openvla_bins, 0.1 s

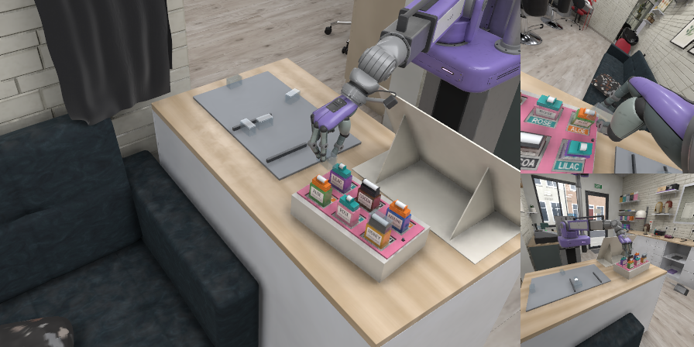R 157 -47 1275, -6 85 53, -89 19 -41, 20, tips 15 29 122, 24 64 123, 7 65 123, -8 28 67, -17 31 60. Base. Camera 1869, 1 -76 -65

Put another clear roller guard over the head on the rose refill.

136 135 114 126 118 121 15 128 128 128 128 128 128 128 128 128 128 128 128 128 128 128 128 128 128
